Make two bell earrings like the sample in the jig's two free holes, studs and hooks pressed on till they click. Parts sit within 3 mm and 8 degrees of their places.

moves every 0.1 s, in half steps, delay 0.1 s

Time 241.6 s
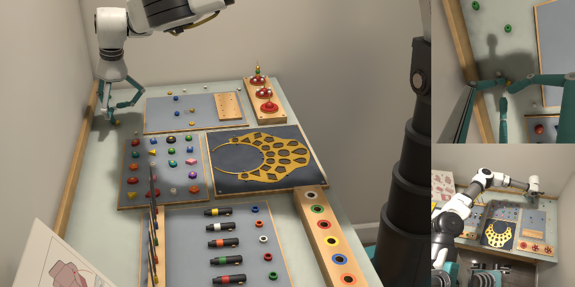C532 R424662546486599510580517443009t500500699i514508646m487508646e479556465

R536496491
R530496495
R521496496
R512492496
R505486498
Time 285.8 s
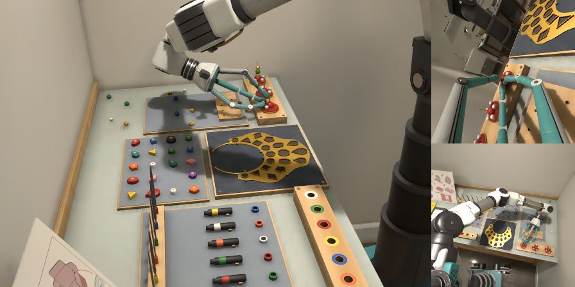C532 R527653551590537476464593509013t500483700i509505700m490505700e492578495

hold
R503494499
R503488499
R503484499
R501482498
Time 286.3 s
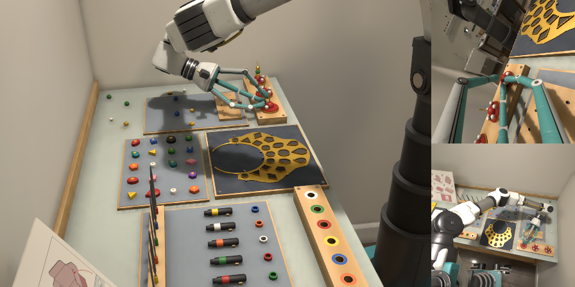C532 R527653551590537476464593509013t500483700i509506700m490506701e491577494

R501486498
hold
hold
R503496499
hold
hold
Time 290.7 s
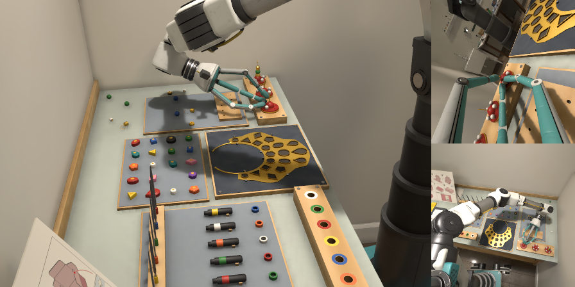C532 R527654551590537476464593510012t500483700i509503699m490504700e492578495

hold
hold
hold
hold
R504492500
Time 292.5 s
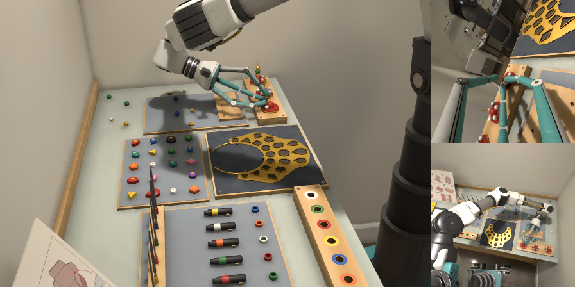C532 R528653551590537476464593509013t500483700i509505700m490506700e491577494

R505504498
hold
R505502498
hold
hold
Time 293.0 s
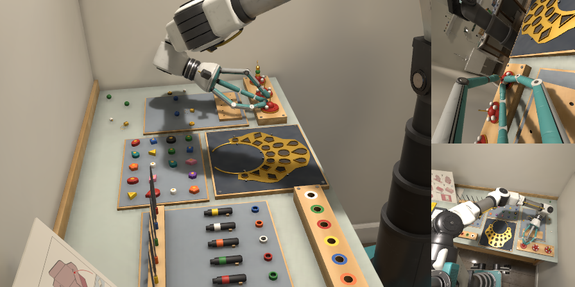C532 R528653551590537476464593509012t500483700i509504699m490504700e492578495

R505496498
hold
hold
hold
R503498499
hold
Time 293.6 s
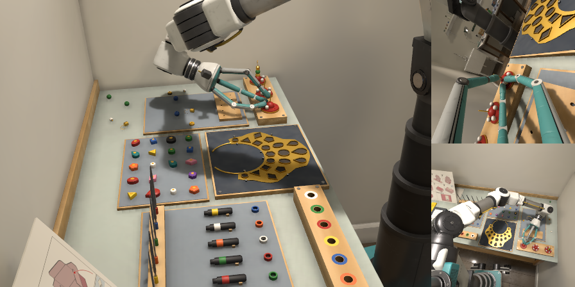C532 R528653551590537476464593509013t500483700i509504699m490505700e492578495

R503496497
R505490498
R503488497
hold
R503492499
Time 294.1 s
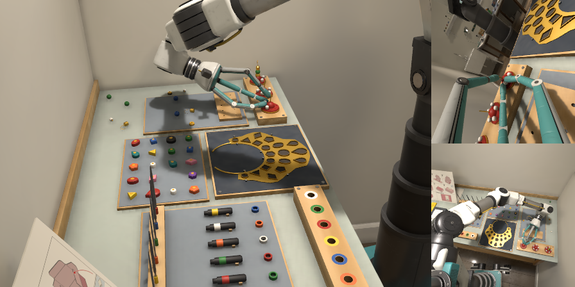C532 R528652551590537476464593509013t500483700i509505700m490506700e491577494

hold
hold
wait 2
R497498497
R494498498
R494500498
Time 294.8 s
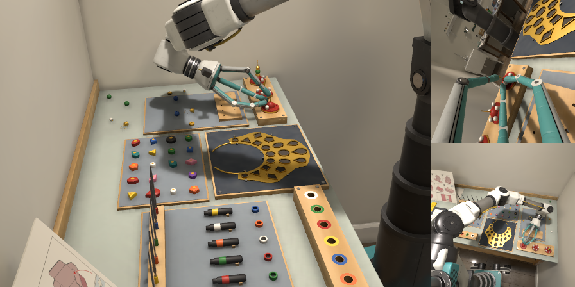C532 R528652551590537476464593509013t500483700i509505700m490506700e491577494

R499504497
R501506498
R503506497
R503504497
R505502498
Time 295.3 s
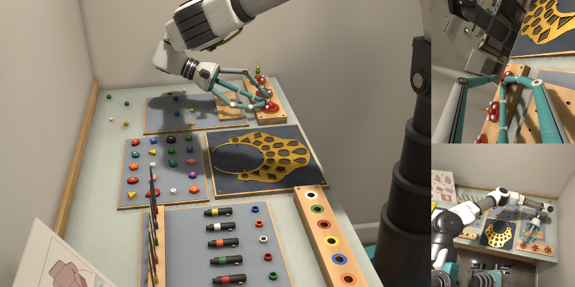C532 R527653551590537476464593509013t500483700i509505700m490506700e492578495

hold
R504500500
R503500499
hold
hold
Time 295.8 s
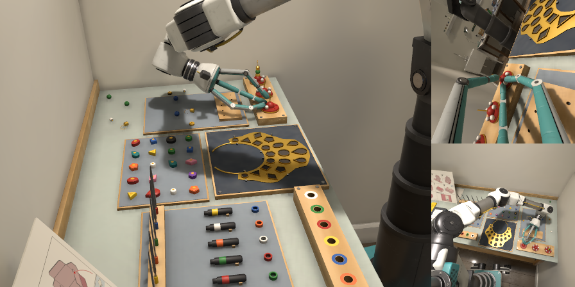C532 R527654551590537476464593509013t500483700i509505700m490505700e492578495

hold
Ri496500499m504500499
Ri499500500m501500500
R503496499t500499500i501501500m499501500
R501494498t500498500i501502500m499501500
R498490499t500497500i502502500m498502500
R493488501t500497500i502502500m498502500
R483486504t500499500i503502500m497502500
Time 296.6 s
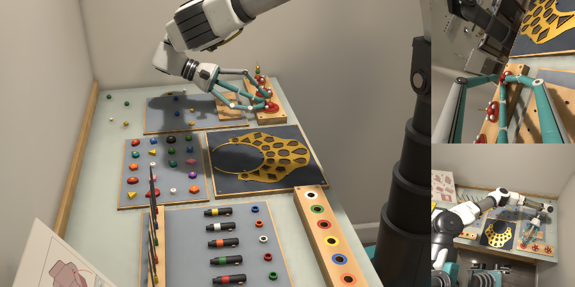C532 R526653551590537476464593509020t500479700i512507700m487507700e492578495

R478488506t500503500i504502500m497502500
R483490504m498502499
R491492501
hold
hold
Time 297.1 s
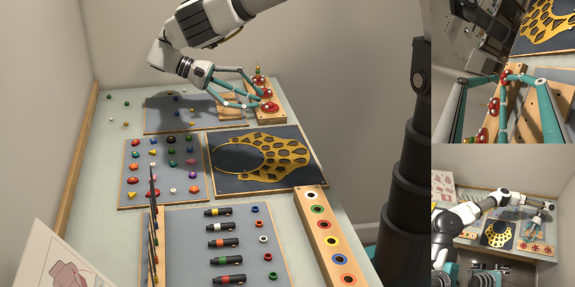C532 R523652552590537476464593509023t500482700i515508700m485509699e492577497

hold
hold
R498490499502500505500t500495500i504503500m496502500
R496482500505500513500t500490500i509506500m491505500
R501476498510502528500t500485500i513508500m487507500
R513474495514502540500t500486500i513507500m487507500
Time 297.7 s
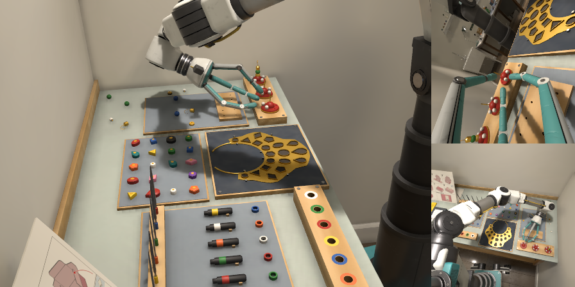C532 R522651552587543477459590511044t500471700i524514700m476514700e489574494

R523474492517502548500m492505500
R530476491519502553500
R532478489520504556500
R532480489520504558500
R532482489520504558500
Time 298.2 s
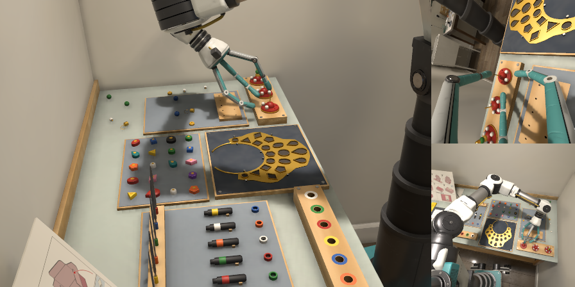C532 R526649551561577483427563524062t500463700i532518700m468519700e481560478

R534482490520504558500
R533484492520504558500
R534484490520506558500
R536486491518506557500
R534488490517506554500e503512499
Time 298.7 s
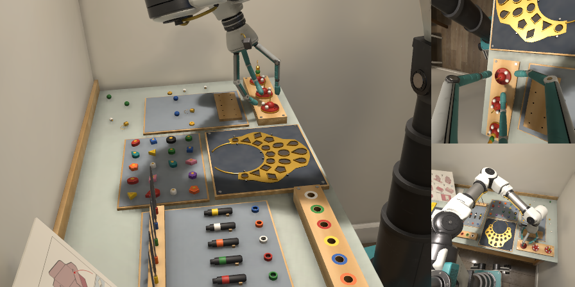C532 R529647550525597493409526533062t500463700i532518700m468519700e479555472

R533492492514504549500e505522509
R528498494513502542500e508530512
R521510496509502530500
R514518497508502518500
R508518497
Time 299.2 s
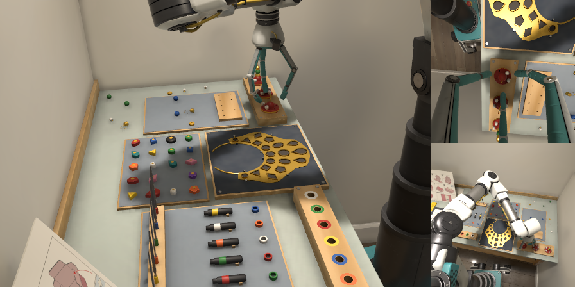C532 R532648549502600500407502536062t500463700i532518700m468519700e481561475

hold
R501502498499500502500
hold
R503498499
hold
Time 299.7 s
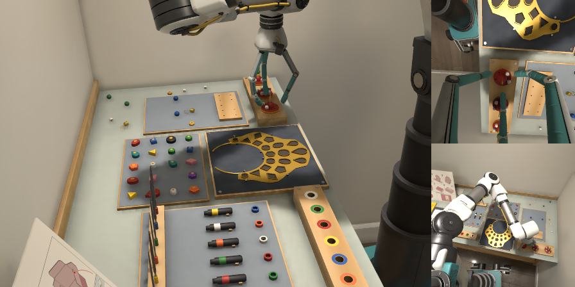C532 R532650549500600500407500536062t500463700i532518700m468519700e481561475

R503502499
R502510501
R502520501
R502526501
R503528499
R504524500
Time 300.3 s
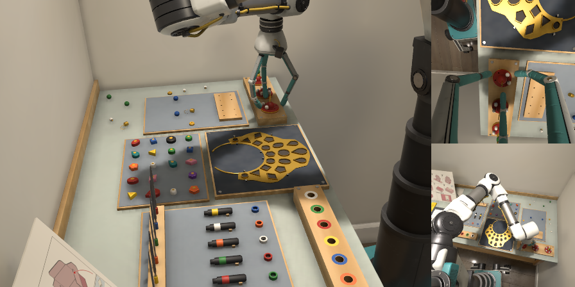C532 R532654549500600500407500536062t500463700i532518700m468519700e482563476

R502516501
hold
hold
hold
R503498497
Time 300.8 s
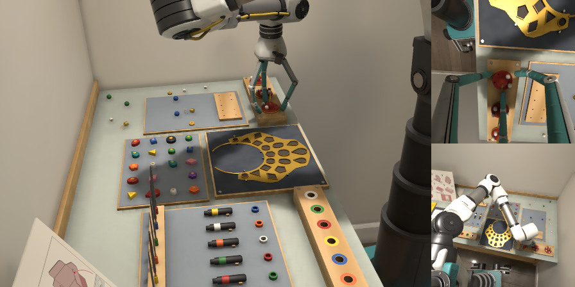C532 R532656550500600500407500536062t500463700i532518700m468519700e482564476

hold
Rt500504500i497498500m502498500
R503498499t500506500i495497500m504497500
Rt500506500i495497500m504498500
Rt500506500i495497500m505498500
Rt500506500i495497500m505498500
Rt500506500i495497500m505497500
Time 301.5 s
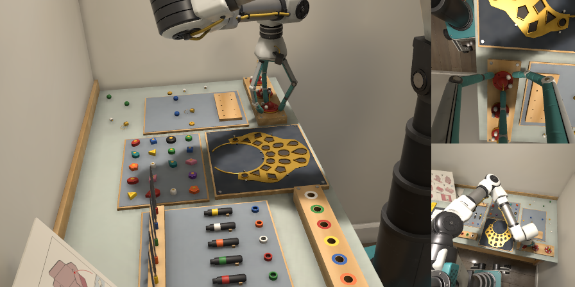C532 R532656550500600500407500536047t500471700i526515700m474516700e482564476

Rt500503499i496498499m503498499
Rt500507498i491495497m508495498
Rt500508497i489494496m509494497
Rt500508498i489494497m511494497
Rt500509498i488493497m513493497
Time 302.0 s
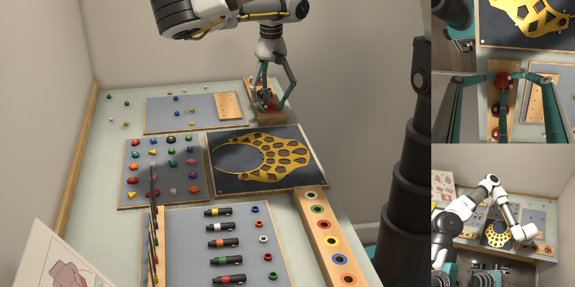C532 R532656550500600500407500536044t500473699i524514699m474515699e482564476

hold
hold
R503498499500482500500
R503498499500462500500
R504498500500434500500
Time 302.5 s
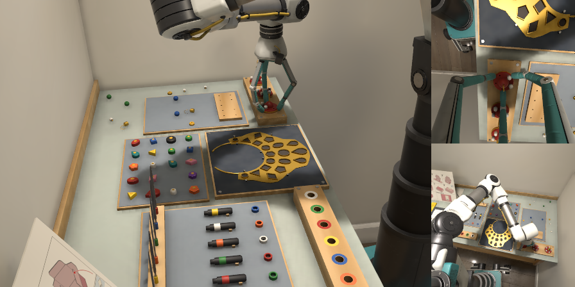C532 R532656550500600500404500528043t500474699i524514699m474515699e482564476

R504498500500410500500t500510497i486492496m514493496
R504498500500392500500m515492496
R503498499500380500500
R503498499500374500500
R502498501500372500500e505516489
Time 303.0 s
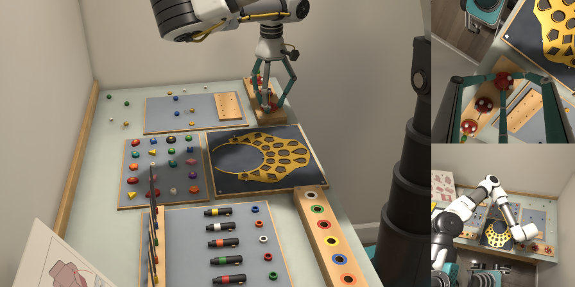C532 R532656550500600500406500466043t500474699i524514699m474515699e482566476

R504498502499370502500
R502498501499370502500
R502498501499370502500
R500498500502372501500i485492496m516493496
R500498500502374501500
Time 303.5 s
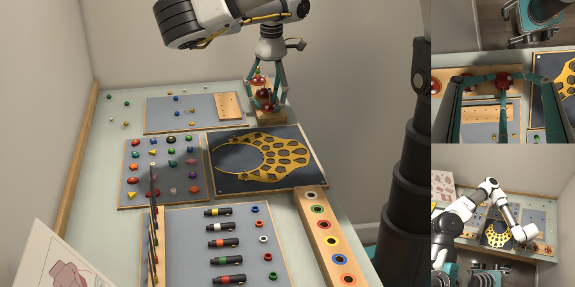C532 R532656550500600499478499402043t500474699i524514699m475515699e484569475

R500498500502380501500
R500498500500392500500
R500498500500406500500e505512489
R501498498500426500500
R503498499500446500500
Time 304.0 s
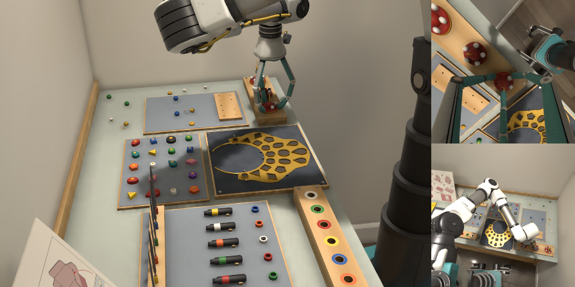C532 R532656550500600500549499413043t500474699i524514699m475515699e484572473

R503498499499468502500
R503498499499484502500
hold
hold
hold
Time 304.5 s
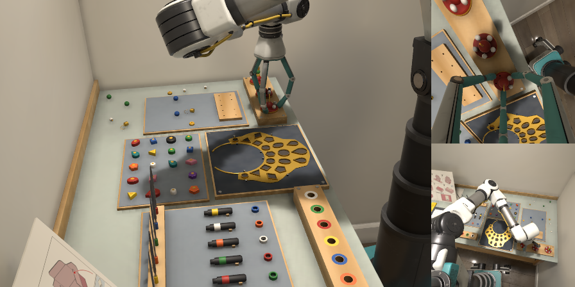C532 R532656550500600499561499421043t500474699i524514699m475515699e485573473

Rt500507499i488494497m512494497
Rt500502500i496498499m504498499
Rt500499500i501500500m499500500
Ri501501500m499501500
Rt500499500i501501500m499501500
Rt500498500i502501500m498501500
Rt500497500i503501500m498501500
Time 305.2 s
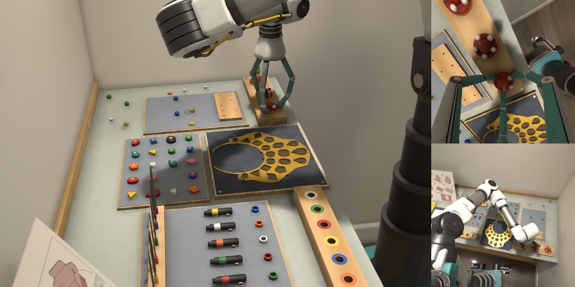C532 R532656550500600499561500421051t500470699i528516700m472517700e485573473

Rt500497500i502501500
Rt500497500
hold
Rt500498500m500499500
R503492499
R503482499
R503468499
R503458499
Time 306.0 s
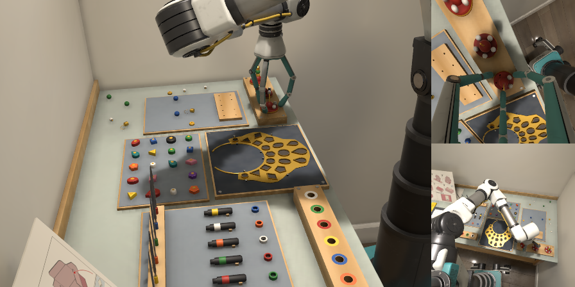C532 R532653550500600499561500421054t500467699i529517700m471517700e484572473

R503450499
R503450499500500500500
R503456499
R503466499
R503478499
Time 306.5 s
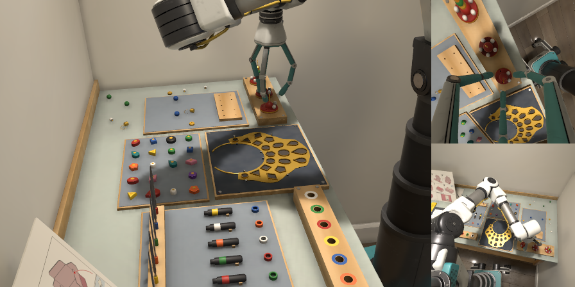C532 R532646550500600500561500421054t500467699i529517700m471517700e483568474

hold
hold
hold
hold
R489482500500506500500
R470466499500512500500
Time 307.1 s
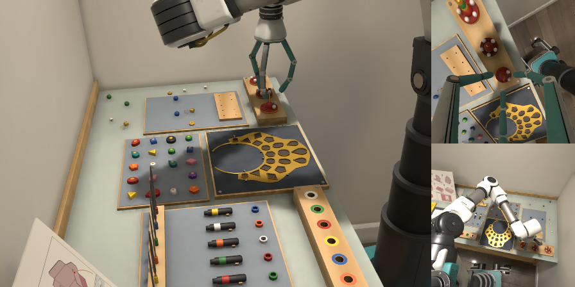C532 R531643550500600500560500420054t500467699i529517700m471517700e483567474

R429464499500526500500
R392474499500538500500
R364490500500552500500
R350498501500562500500
R348504503500570500500
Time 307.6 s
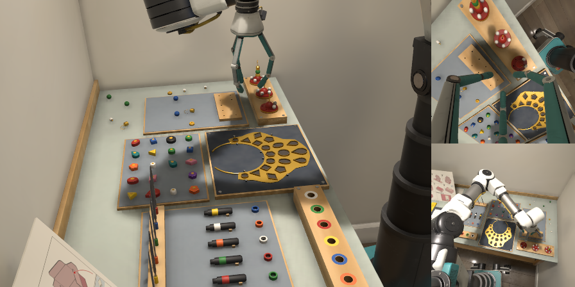C532 R507640551500600499532499405054t500467699i529517700m471517700e479556466

R348506503502574501500
R350508501502578501500
R353508500502580501500
R355506501500582500500
R357506502500584500500
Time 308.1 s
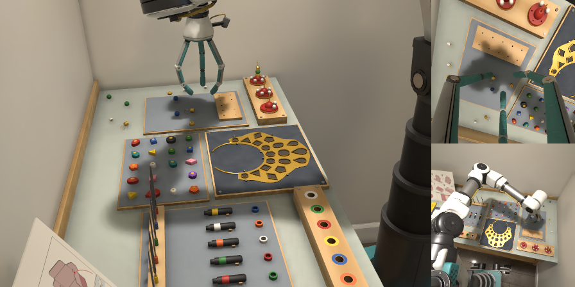C532 R477642551500600500478500402054t500467699i529517700m471517700e478549461

R355506501500584500500e502512512
R355508501502582501500
R354508499502580501500
R351508500501578503500
R350510501501574503500
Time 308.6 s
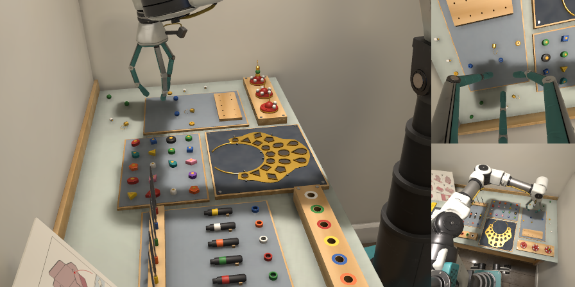C532 R449644552501600500433501425054t500467699i529517700m471517700e478552466

R352514502501568503500
R366520501501556503500
R385528501501544503500
R425536498499530502500
R462542497498518504500e521536560
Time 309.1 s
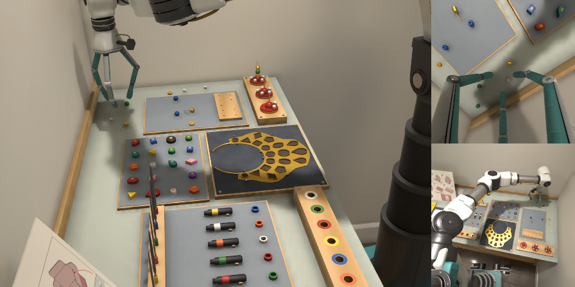C532 R422649552501600500411501455054t500467699i529517700m471517700e481559482

R488530497
R499516497
R502504496501502503500
hold
R504496500
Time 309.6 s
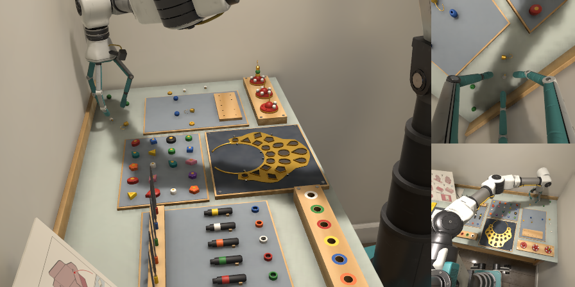C532 R420654552500600500409500459054t500467699i529517700m471517700e483562485

hold
R504494500500490500500t500505500i495497500m505497500
R504494500500472500500t500510500i490494500m510494500
R504494502500446500500t500511500i490494500m511494500
R504492502500420500500t500510500i496497500m505498500
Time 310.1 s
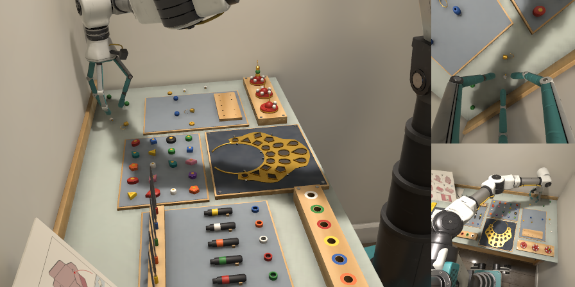C532 R420653553500600500418500443031t500478699i519511700m481511700e483562485

R501492503500396500500t500509498i488493496m512493496
R501492503500382500500t500500501i498499500m502499500e509512521
R501494503500372500500t500504500i495497499m506497499e508514523
R503494503499368502500t500518494i480489492m520488492
R502496501499368502500t500504499i496498499m504497499
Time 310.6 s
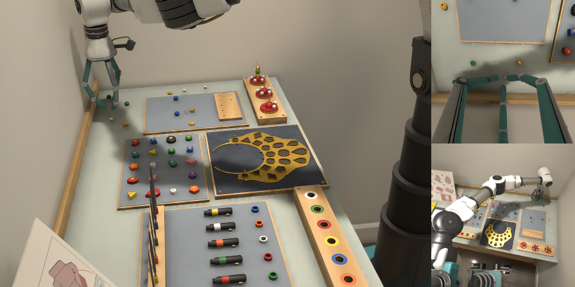C532 R419653554500600500487500401000t500493696i505502695m496502695e483563487

R503496499499372502500t500492503i508505504m491505504e507512520
R503500497500380500500
R505502498500394500500t500496501m494504502e506504517
R505506498500414500500
R505508498500440500500
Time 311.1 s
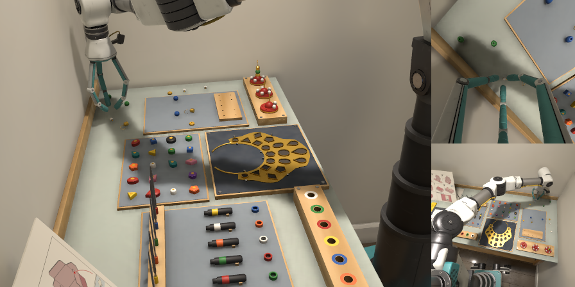C532 R419654554500600500555500417022t500483699i515509700m485509700e484563488

R503508497500462500500
R505506498
hold
hold
hold
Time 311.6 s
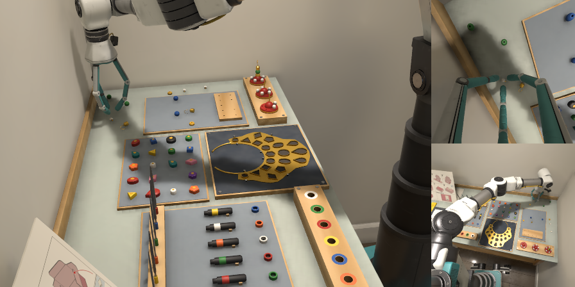C532 R419655554500600500568499427022t500483699i515509700m485509700e484564489

hold
hold
hold
R505494498
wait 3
R500504494
R497512490
R496522490
R497526492
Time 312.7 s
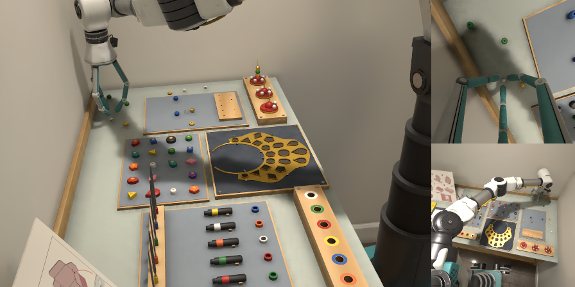C532 R418658553501600500568499427022t500483699i515509700m485509700e484564490

R500526494
R503520497
R503512497
hold
hold
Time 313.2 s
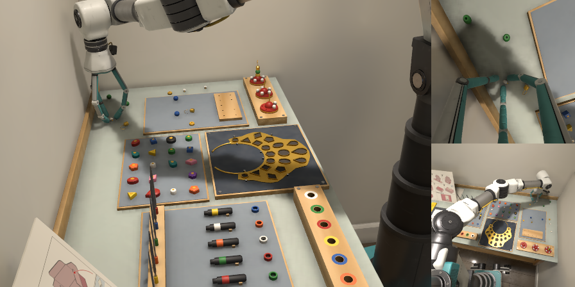C532 R418662553501600500568499427022t500483699i515509700m485509700e486566493

R506496496
hold
hold
hold
Rt500502501i498498501m502499501
hold
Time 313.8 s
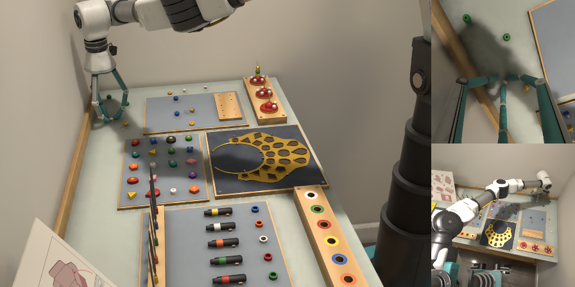C532 R418662553500600500568499427021t500483700i514508700m485509700e486566493

Rt500502501i497498500m503498500
Rt500504500i496498500m504498500
R505496498i495498499m504498499
Rt500505499i495498499m504498499
Rt500505499i495497498m504498499
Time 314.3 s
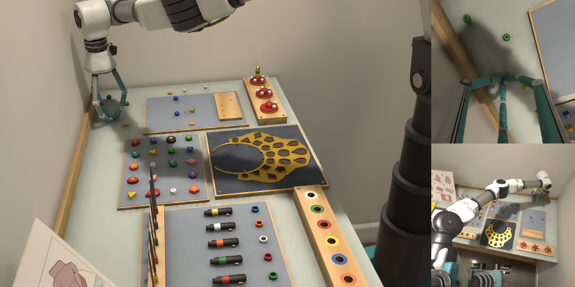C532 R418662553500600500568499427010t500489700i510505700m490506700e486566493

Rt500503499i494497498m504498499
Ri494498498m505498499
Rt500499500i494500498
Ri494501498m506499498
Ri494501499m507499498
